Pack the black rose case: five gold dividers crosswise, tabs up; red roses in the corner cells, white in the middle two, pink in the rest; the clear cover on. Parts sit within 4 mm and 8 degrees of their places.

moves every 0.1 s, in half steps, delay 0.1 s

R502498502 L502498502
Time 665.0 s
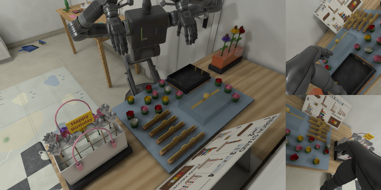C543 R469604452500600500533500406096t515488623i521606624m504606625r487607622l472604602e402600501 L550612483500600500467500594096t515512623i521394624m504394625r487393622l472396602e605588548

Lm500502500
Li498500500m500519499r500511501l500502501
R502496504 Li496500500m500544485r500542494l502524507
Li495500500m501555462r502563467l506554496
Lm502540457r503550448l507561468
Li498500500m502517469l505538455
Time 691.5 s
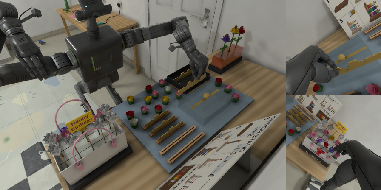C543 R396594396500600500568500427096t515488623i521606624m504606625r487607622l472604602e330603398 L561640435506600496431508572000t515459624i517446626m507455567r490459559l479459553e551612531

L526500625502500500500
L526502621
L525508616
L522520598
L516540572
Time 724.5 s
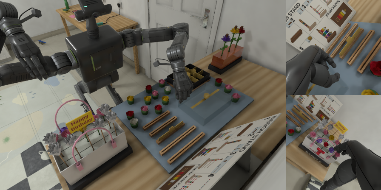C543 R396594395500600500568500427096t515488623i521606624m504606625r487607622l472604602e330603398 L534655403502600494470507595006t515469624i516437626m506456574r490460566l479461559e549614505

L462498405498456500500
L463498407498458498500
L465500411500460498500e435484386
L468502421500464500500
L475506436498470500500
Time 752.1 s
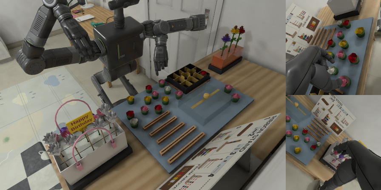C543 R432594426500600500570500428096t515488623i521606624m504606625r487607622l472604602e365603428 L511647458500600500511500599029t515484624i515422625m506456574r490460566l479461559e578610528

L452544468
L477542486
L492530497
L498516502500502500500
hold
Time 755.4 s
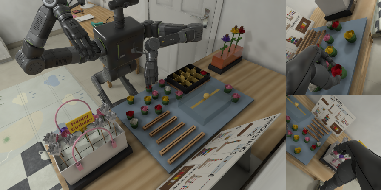C543 R432594426500600500570500428096t515488623i521606624m504606625r487607622l472604602e365603428 L499662450499600499512501599015t515475624i515433626m506456570r490459562l479461556e572616514

L528422504
L556432507
L588454507
L608476509e536504579
L620490508
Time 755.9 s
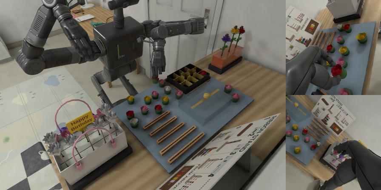C543 R432594426500600500570500428096t515488623i521606624m504606625r487607622l472604602e365603428 L512648451499600499512501599015t515475624i515433626m506456570r490459562l479461556e576612522

L622496510
L620500510
L618500508500498498500
L608500509
L592500507
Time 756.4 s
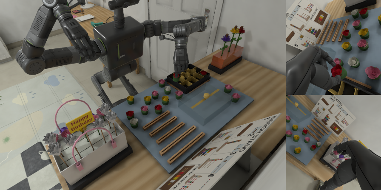C543 R432594426500600500570500428096t515488623i521606624m504606625r487607622l472604602e365603428 L541648452500600500511500599015t515475624i515433626m506456570r490459562l479461556e583617542

L568502506
L546506504
L524506504
L510502503
hold
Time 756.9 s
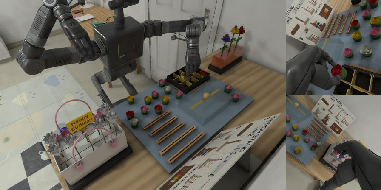C543 R432594426500600500570500428096t515488623i521606624m504606625r487607622l472604602e365603428 L554649453500600500511500599015t515475624i515433626m506456570r490459562l479461556e584620548

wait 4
L498498502
hold
L498498502
hold
hold
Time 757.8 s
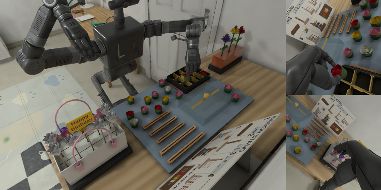C543 R432594426500600500570500428096t515488623i521606624m504606625r487607622l472604602e365603428 L554649453500600500511500599015t515475624i515433626m506456570r490459562l479461556e584620548

L498510502500502500500e500498502
L496522502
L498538500
L498548500
L500548502
L500540502
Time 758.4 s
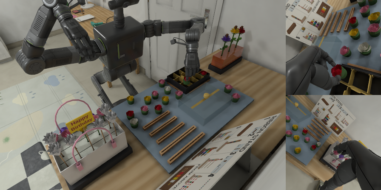C543 R432594426500600500570500428096t515488623i521606624m504606625r487607622l472604602e365603428 L554658452500600500512500599015t515475624i515433626m506456570r490459562l479461556e585623549

L500530502
L500522502t500497500i500503499
Lt500499500i500501500
L500502504t500501500i500499500
Lt500501500i500498500
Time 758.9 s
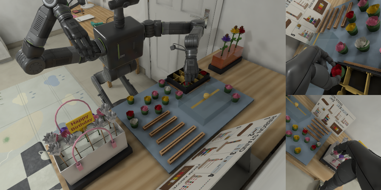C543 R432594426500600500570500428096t515488623i521606624m504606625r487607622l472604602e365603428 L554664452500600500512500599015t515475624i515433626m506456570r490459562l479461556e585626549

Lt500502500i500498500
L500498502t500503500i500497500
Lt500506500i500493500m500500501r500500501l500500501
Lt500504500m500500502r500500502l500500502
Lm500500502
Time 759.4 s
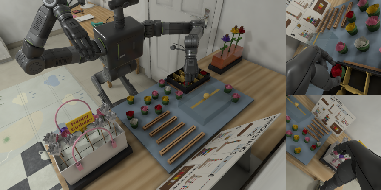C543 R432594426500600500570500428096t515488623i521606624m504606625r487607622l472604602e365603428 L554664453500600500512500599023t515480624i515427626m506456570r490459562l478461557e585626549

Lm500500503r500500502l500500502
hold
Lm500500502
Lr500501501
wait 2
L500482502
L500468502
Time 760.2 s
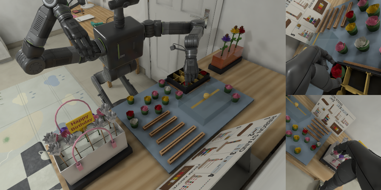C543 R432594426500600500570500428096t515488623i521606624m504606625r487607622l472604602e365603428 L554664453500600500512500599026t515482624i515424626m506457574r490460566l478461559e585626549

L498456500
L494458496
L480464480e496478472
L461476461t501503500i500498499e492478449
L441486441e484482422
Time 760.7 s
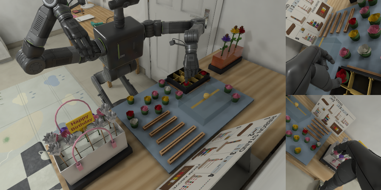C543 R432594426500600500570500428096t515488623i521606624m504606625r487607622l472604602e365603428 L550655449500600500512500599026t515482624i515424626m506457574r490460566l478461559e584621544

L428492426t500502500i500498500e476486406
L420496419e466488395
L418498419e460488398
L418498417e454490400
L420496417e447488405
